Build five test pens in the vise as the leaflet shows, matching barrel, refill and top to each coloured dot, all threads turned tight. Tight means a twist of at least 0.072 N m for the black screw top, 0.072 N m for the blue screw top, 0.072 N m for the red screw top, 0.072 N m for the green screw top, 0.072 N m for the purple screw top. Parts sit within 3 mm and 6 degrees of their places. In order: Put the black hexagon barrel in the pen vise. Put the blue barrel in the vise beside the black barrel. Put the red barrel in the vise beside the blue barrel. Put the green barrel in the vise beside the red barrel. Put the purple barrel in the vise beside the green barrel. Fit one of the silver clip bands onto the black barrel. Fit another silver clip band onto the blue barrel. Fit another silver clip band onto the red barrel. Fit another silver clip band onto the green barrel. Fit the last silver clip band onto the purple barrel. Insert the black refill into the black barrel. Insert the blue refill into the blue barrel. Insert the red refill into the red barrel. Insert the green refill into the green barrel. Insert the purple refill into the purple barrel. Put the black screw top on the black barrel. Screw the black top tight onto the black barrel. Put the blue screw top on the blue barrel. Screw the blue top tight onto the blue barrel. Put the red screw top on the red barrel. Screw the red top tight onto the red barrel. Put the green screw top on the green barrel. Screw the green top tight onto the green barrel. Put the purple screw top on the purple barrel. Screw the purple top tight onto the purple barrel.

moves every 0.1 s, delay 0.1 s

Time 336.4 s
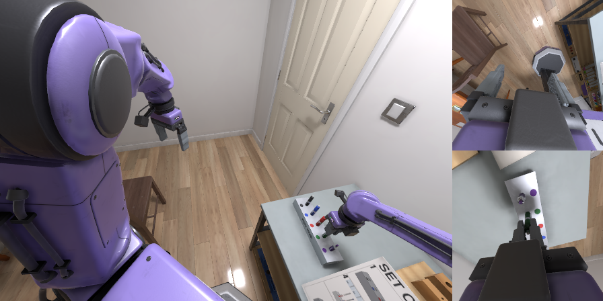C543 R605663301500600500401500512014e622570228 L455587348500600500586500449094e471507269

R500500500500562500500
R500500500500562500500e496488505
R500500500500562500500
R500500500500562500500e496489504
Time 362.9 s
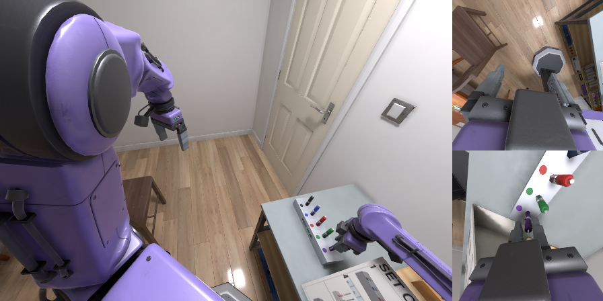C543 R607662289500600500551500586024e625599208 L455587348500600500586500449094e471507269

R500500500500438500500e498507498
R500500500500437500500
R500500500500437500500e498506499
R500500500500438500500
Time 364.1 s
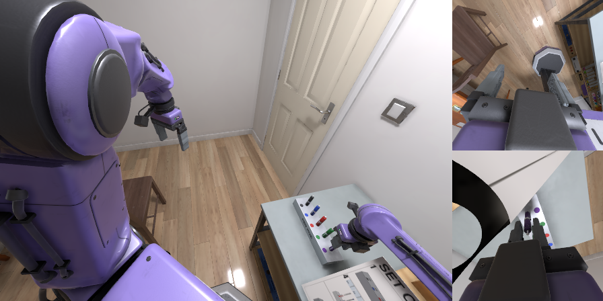C543 R606662289500600500400500496024e624603207 L455587348500600500586500449094e471507269

Re499503499
R500500500
hold
hold
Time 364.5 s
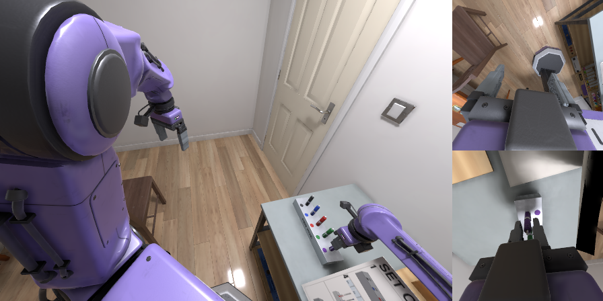C543 R606662289500600500401500483024e623604207 L455586348500600500586500449094e471507269

R500500500500500500494
hold
hold
R500500500500500500494
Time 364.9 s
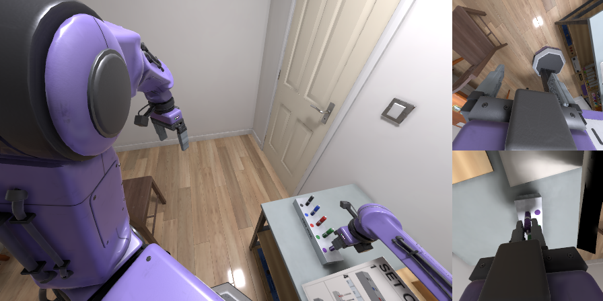C543 R606662289500600500401500483018e623604207 L455586348500600500586500449094e471507269

hold
R500500500500500500495
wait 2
R500500500500503500500
R500500500500520500500
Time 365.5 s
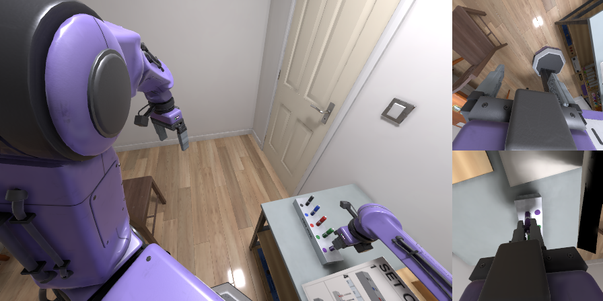C543 R606662289500600500401500483014e623604207 L455586348500600500586500449094e471507269

R500500500500540500500e501497500
R500500500500555500500
R500500500500561500500e501497500
R500500500500562500500
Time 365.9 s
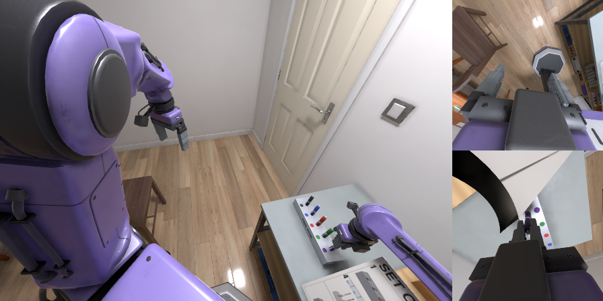C543 R606662289500600500404500527014e624602207 L455587348500600500586500449094e471507269

R500500500500562500500e501497500
R500500499500562500500
R500500499500563500500e501497500
R500500500500563500500
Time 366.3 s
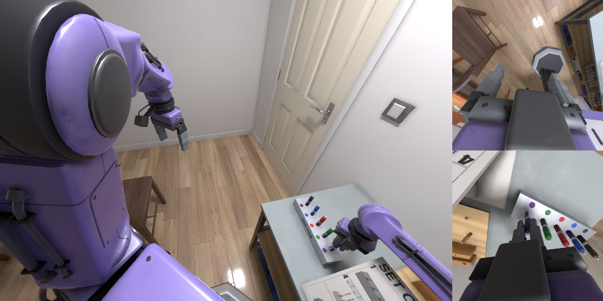C543 R606662289500600500445500584014e624601207 L455587348500600500586500449094e471507269

R500500500500563500500e501497501
R500500500499562500500
R500500499500562500500e501497501
R500500499500562500500
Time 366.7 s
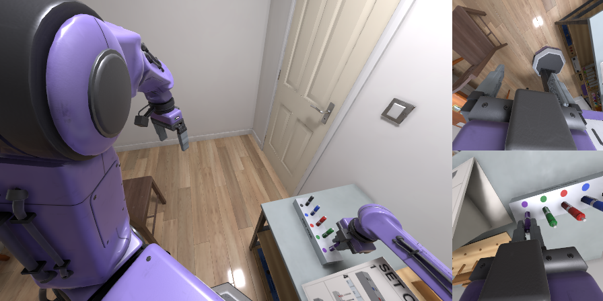C543 R606662289500600500515500599014e625599208 L455587348500600500586500449094e471507269

R500500499500559500500e501497500
R500500499499543500500
hold
hold
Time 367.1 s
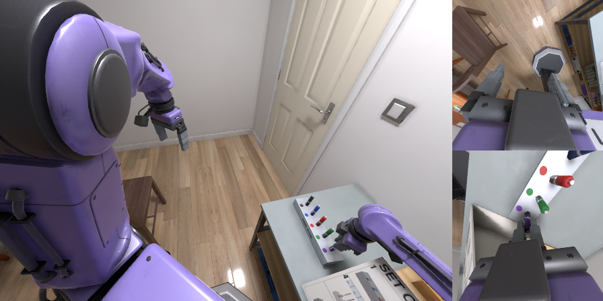C543 R606662289500600500569500572014e625598207 L455587348500600500586500449094e471507269

hold
R500500500500500500500
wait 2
R500500499500500500510
hold
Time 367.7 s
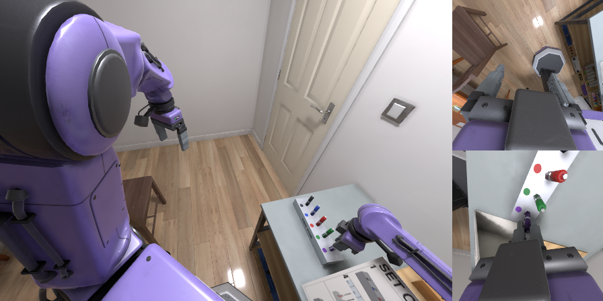C543 R606662289500600500571500570016e625598208 L455587348500600500586500449094e471507269

hold
hold
R500500500500489500500
R500500501500470500500e499503500
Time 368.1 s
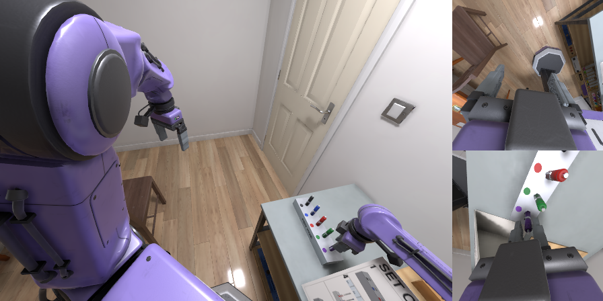C543 R606662289500600500570500571024e625598207 L455587348500600500586500449094e471507269

R500500501500452500500
R500500500500441500500e498506499
R500499500500438500500
R500500499500437500500e498506499
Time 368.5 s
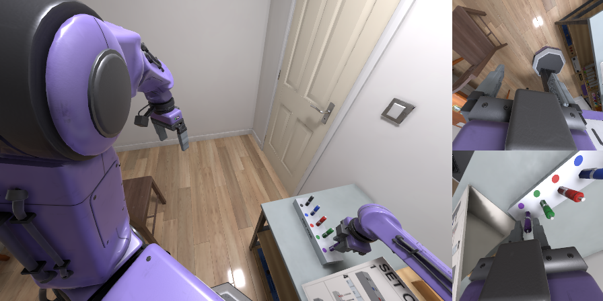C543 R607662289500600500517500598024e625600207 L455587348500600500586500449094e471507269

R500500500500438500500
R500500500500438500500e498506499
R500499500500438500500
R500500500500437500500e498506499
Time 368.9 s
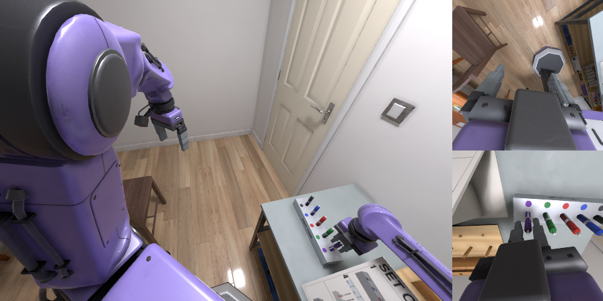C543 R607662289500600500448500585024e624601207 L455587348500600500586500449094e471507269

R500500500500437500500
R500500500500437500500e498506499
R500500500500438500500
R499500500500438500500e498506499
